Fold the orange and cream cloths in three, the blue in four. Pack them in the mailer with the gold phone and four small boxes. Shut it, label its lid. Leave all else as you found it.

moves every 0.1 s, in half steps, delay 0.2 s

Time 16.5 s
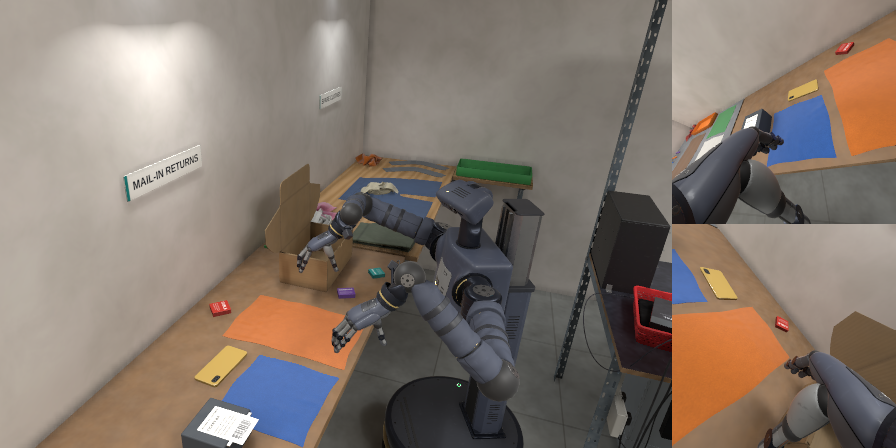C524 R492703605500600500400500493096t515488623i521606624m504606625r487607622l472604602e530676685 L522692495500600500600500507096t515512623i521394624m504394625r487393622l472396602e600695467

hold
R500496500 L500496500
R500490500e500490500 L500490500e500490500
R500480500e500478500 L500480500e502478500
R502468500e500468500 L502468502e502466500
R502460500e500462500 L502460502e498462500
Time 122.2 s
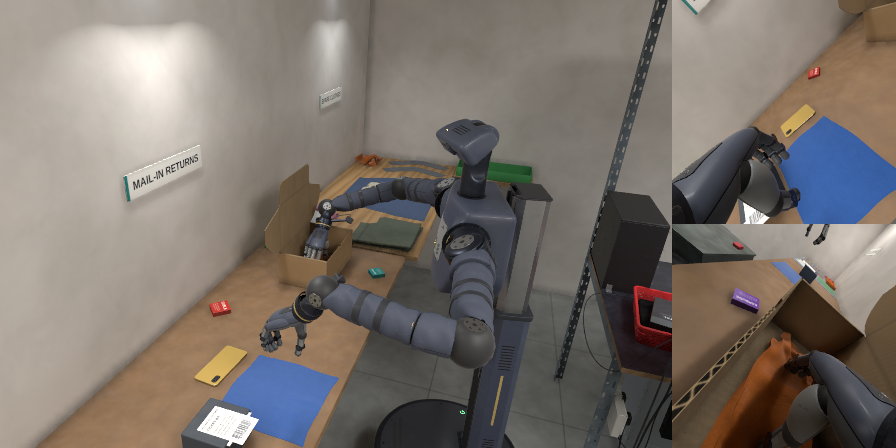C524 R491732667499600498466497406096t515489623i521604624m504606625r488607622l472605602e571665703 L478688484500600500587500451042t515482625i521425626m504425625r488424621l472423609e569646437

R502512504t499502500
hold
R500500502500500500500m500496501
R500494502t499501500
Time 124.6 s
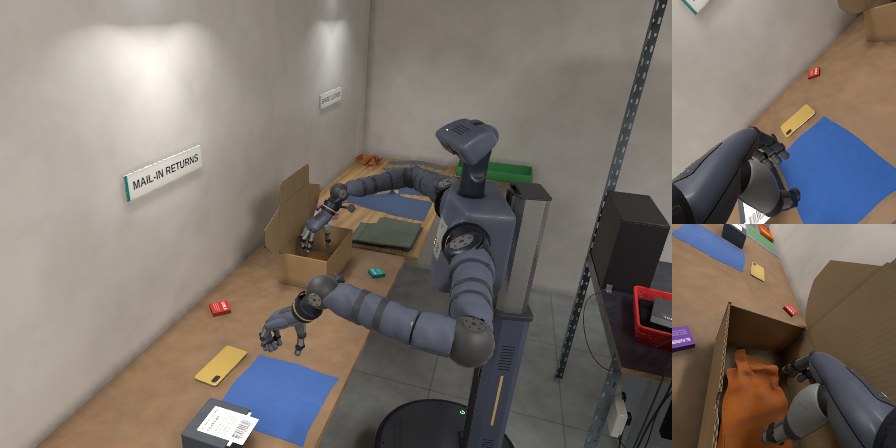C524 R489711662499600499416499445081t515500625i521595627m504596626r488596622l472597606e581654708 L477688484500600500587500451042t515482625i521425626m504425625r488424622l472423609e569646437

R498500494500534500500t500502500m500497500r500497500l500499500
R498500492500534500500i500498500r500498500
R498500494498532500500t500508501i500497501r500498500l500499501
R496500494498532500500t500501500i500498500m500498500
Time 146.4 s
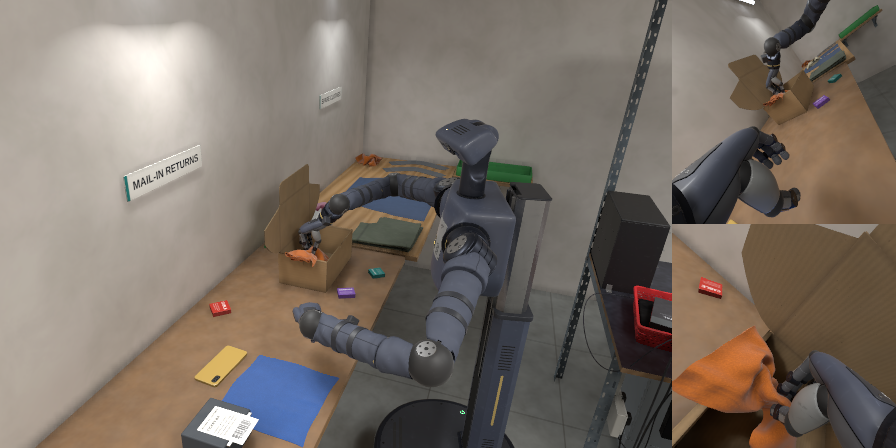C524 R481709649498600500403498525002t516528624i521545624m506546625r488547622l472549609e564660701 L490714535494593537514538408042t515482625i521425626m504425625r488424622l472423609e554667446

R504508514
R502512508
R500514500
R498516496
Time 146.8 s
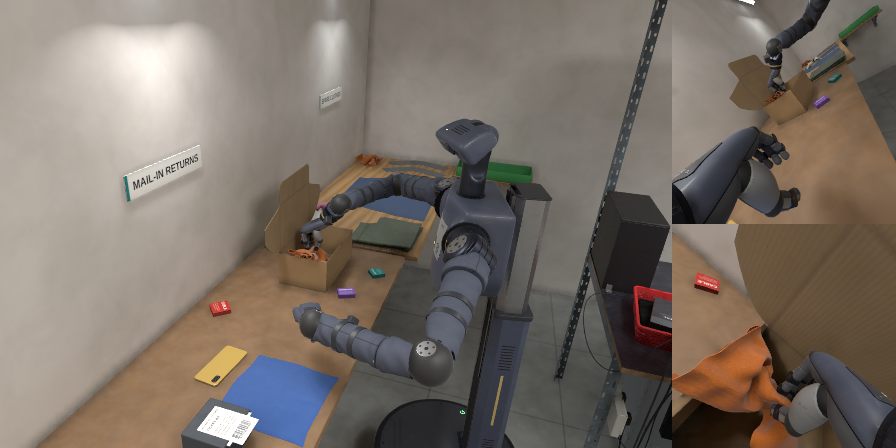C524 R482710652498600500403498525002t516528624i521545624m506546625r488547622l472549609e566660702 L490714535494593537514538408042t515482625i521425626m504425625r488424622l472423609e554667446

R498516494
R496516490
R496512484
R494510482
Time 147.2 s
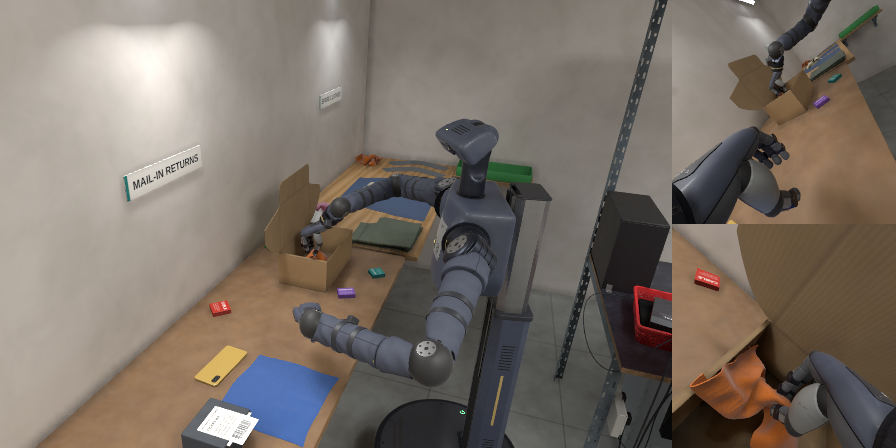C524 R482714651498600500403498525002t516528624i521545624m506546625r488547622l472549610e566662701 L490714535494593537514538408042t515482625i521425626m504425625r488424622l472423609e554667446

R494510482
R494512482
R496512482
R496512482
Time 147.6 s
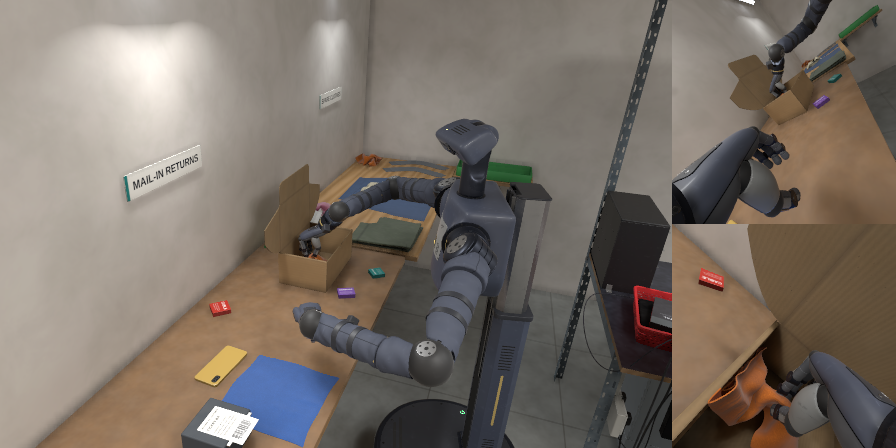C524 R481716647498600500403498525002t516528624i521545624m506546625r488547622l472549609e563664699 L490714535494593537514538408042t515482625i521425626m504425625r488424622l472423609e554667446

R494512482
R496514486
R498518490
R498518490e492502494
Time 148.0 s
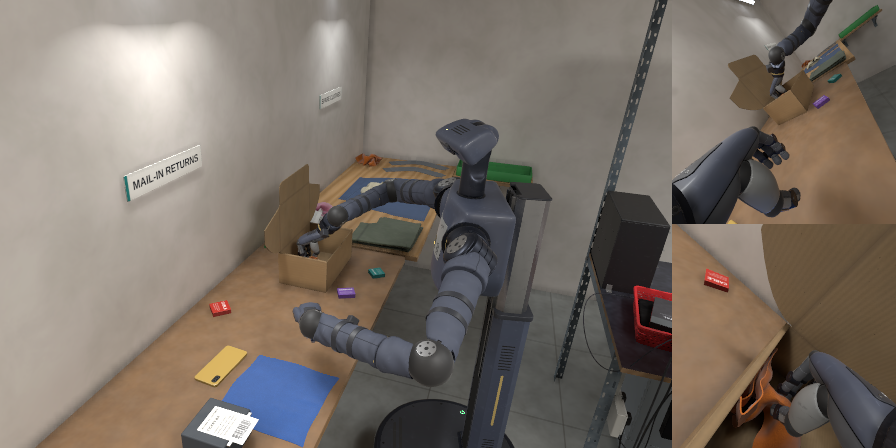C524 R479719644498600500403498525002t516528624i521545624m506546625r488547622l472549610e560666697 L490714535494593537514538408042t515482625i521425626m504425625r488424622l472423609e554667446

R498518490
R498518492
R500520492
R498518492
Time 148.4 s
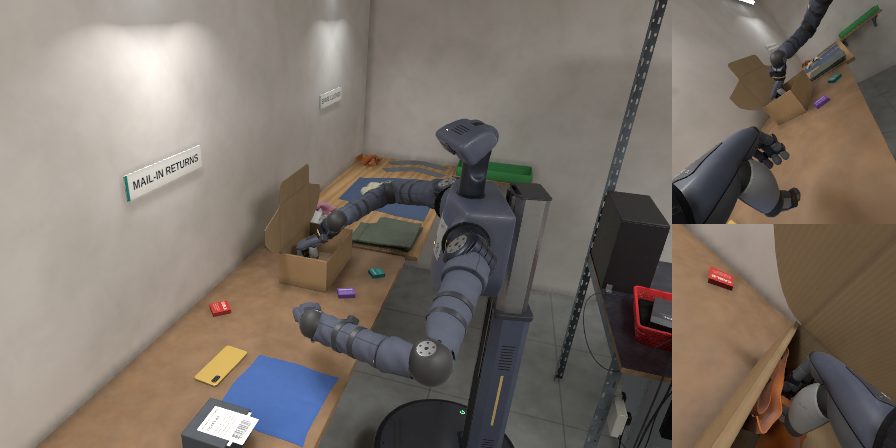C524 R479723642498600500403498525002t516528624i521545624m506546625r488547622l472549610e559667695 L490714535494593537514538408042t515482625i521425626m504425625r488424622l472423609e554667446

R498516492
R500510494
R500504498
hold
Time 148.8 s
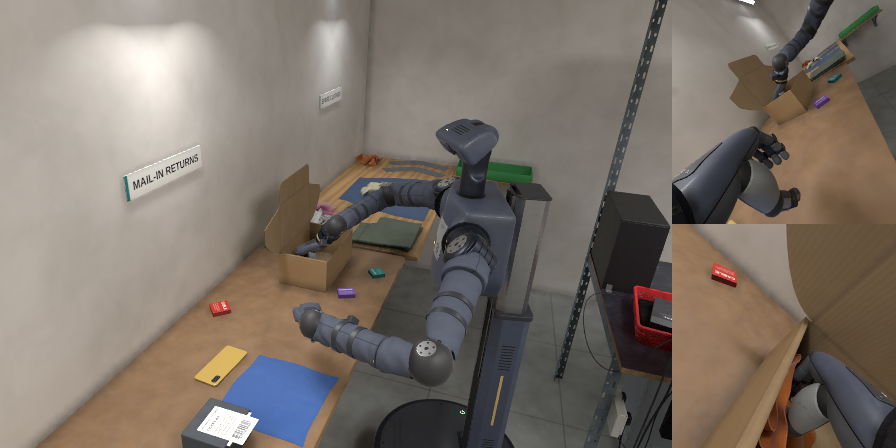C524 R479727640498600500403498525002t516528624i521545624m506546625r488547622l472549609e558669694 L490714535494593537514538408042t515482625i521425626m504425625r488424621l472423609e554667446

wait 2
R502504506
R504506512
R506506514
R506506514
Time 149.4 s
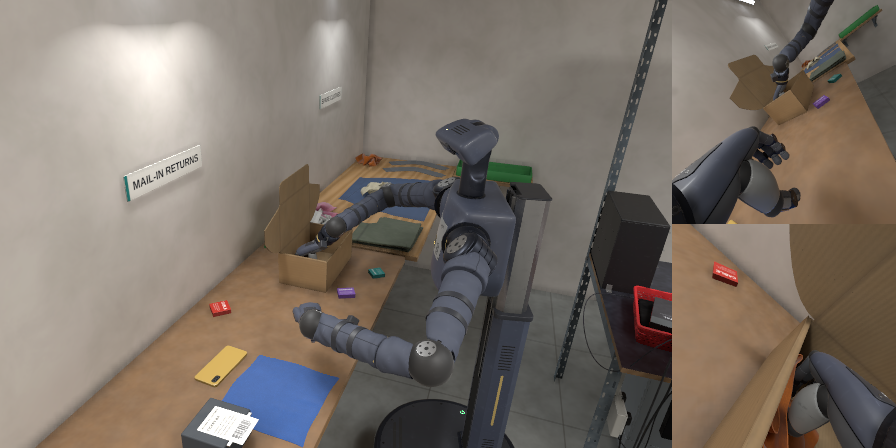C524 R479728640498600500403498525002t516528624i521545624m506546625r488547622l472549609e558669694 L490714535494593537514538408042t515482625i521425626m504425625r488424622l472423609e555667446

R506508514
R506508516
R508504518
R508502520500502500500
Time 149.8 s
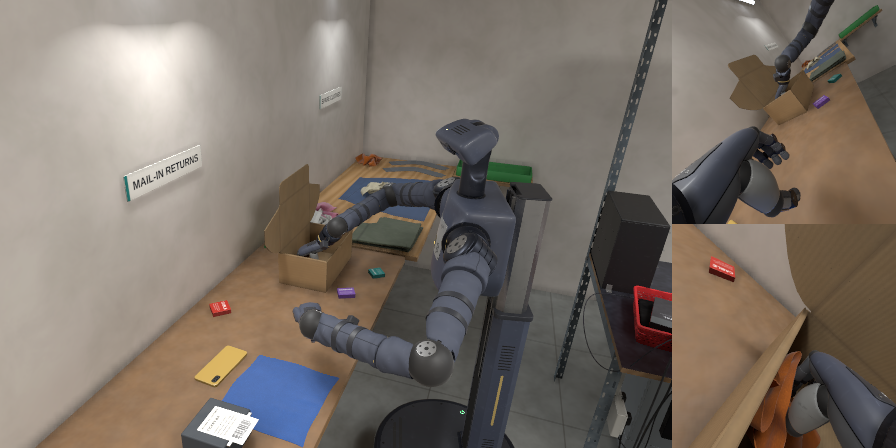C524 R480729644498600500403498525002t516528624i521545624m506546625r488547622l472549609e561669696 L490714535494593537514538408042t515482625i521425626m504425625r488424622l472423609e555667446

R508502520
R508500520
R508500520
R508500520500502500500
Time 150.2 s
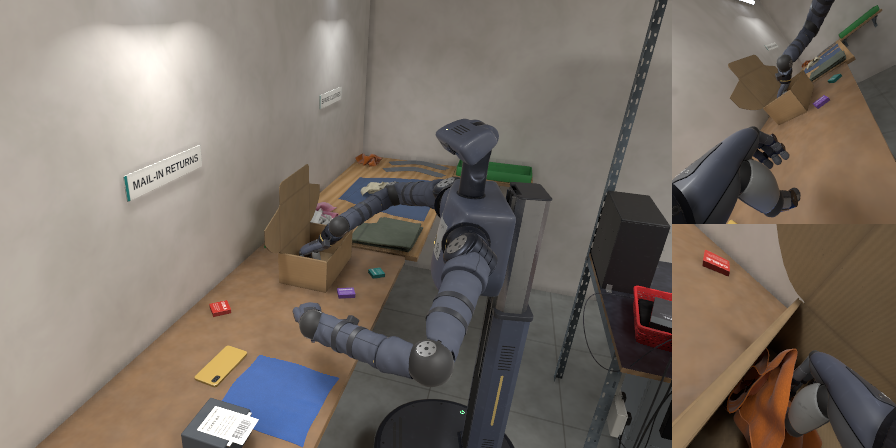C524 R482730648498600500403498526002t516528624i521545624m506546625r488547622l472549610e564668698 L490714535494593537514538408042t515482625i521425626m504425625r488424622l472423609e555667446

R506500520
R506502520500502500500
R508502520
R508502520
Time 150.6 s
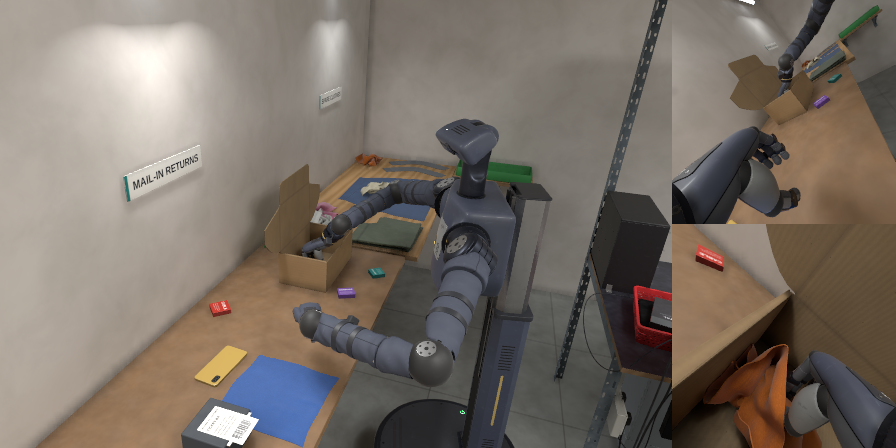C524 R484730652498600500404498527002t516528624i521545624m506546625r488547622l472549610e568667700 L490714535494593537514538408042t515482625i521425626m504425625r488424622l472423609e555667446

R508500520500502500500
R508500522
R508502520
R508502520
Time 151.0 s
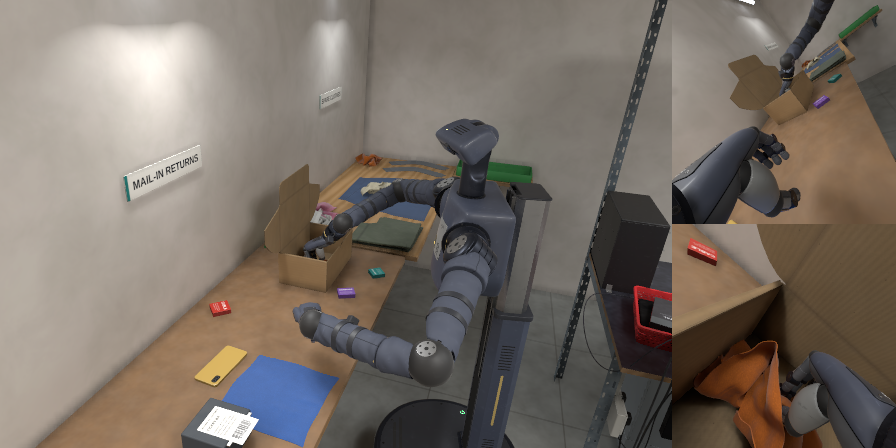C524 R485730656498600500404498528002t516528624i521545624m506546625r488547622l472549609e571666702 L490714535494593537514538408042t515482625i521425626m504425625r488424622l472423609e555667446

R508500520500502500500
R508500520
R508502520
R508502520500502500500
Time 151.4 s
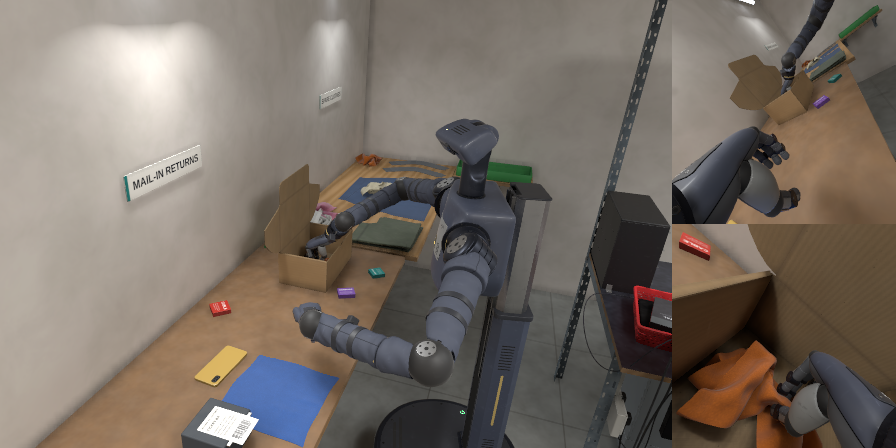C524 R487730660498600500404498528002t516528624i521545624m506546625r488547622l472549610e573665703 L490714535494593537514538408042t515482625i521425626m504425625r488424622l472423609e555667446

R508500520
R506500520e510490506
R506502520e510488506
R508502520502502500500e514490508
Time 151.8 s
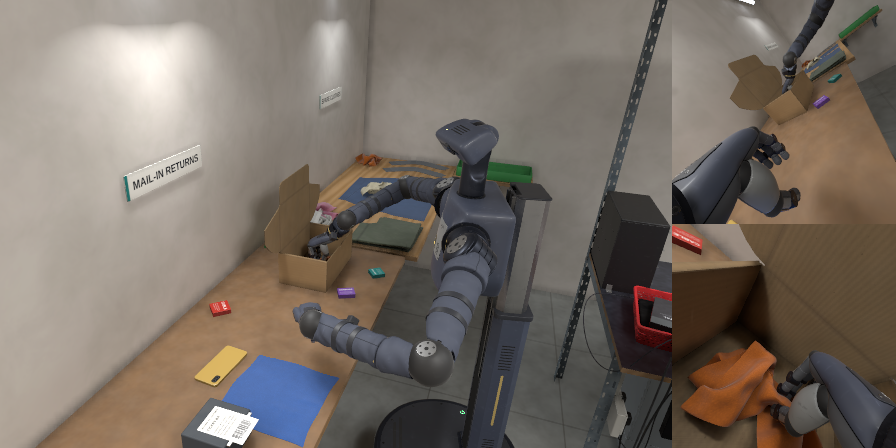C524 R489730665498600500404498530002t516528624i521545624m506546625r488547622l472549609e577664705 L490714535494593537514538408042t515482625i521425626m504425625r488424622l472423609e555667446

hold
hold
hold
R500500500
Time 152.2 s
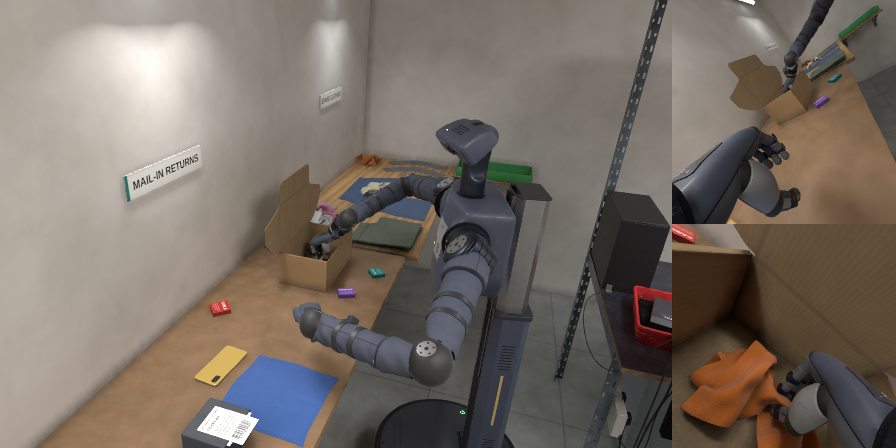C524 R490730668498600501405498530002t516528624i521545624m506546625r488547622l472549610e579662706 L490714535494593537514538408042t515482625i521425626m504425625r488424622l472423609e555667446

hold
R500504502
R500510502
hold
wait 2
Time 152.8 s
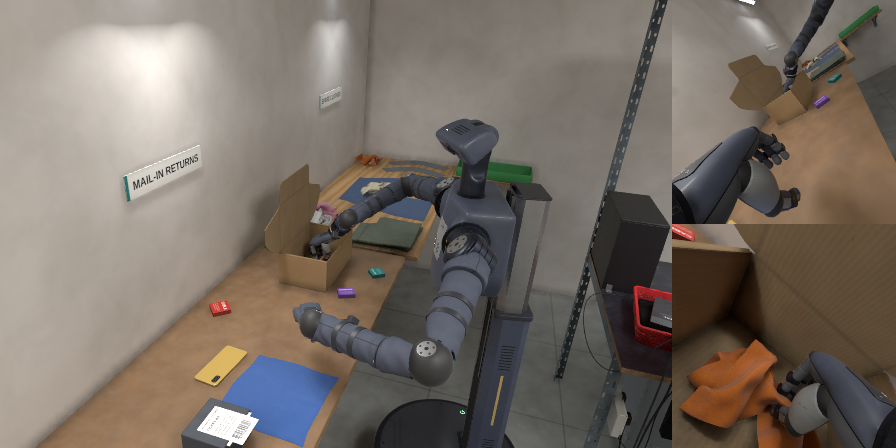C524 R490731668498600501405498530002t516528624i521545624m506546625r488547622l472549609e579662706 L490714535494593537514538408042t515482625i521425626m504425625r488424622l472423609e555667446

hold
hold
R500504500
hold
R500506500
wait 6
Rt502526491i498491496m499496498r499504501l499503501
Rt500506498i500513503m499516502r498521503l496517503
Rt499482501i501538504m498540503r498538501l497535501
